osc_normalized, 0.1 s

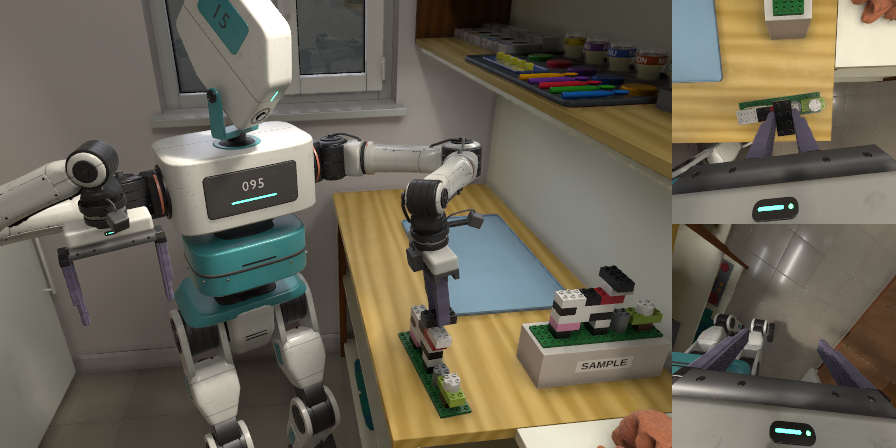R 278 -290 263, 0 0 -100, 0 -100 0, 128. L 472 247 165, 5 16 -99, 96 -28 0, 30. Base. Camera 1089 -309 775, -79 42 -45, 48 88 -2

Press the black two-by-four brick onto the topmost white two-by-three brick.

[0.000, 0.000, 0.000, 0.000, 0.000, 0.000, -1.00, 0.004, 0.007, -0.031, 0.000, 0.000, 0.000, 0.68, 0.000, 0.000, 0.000]
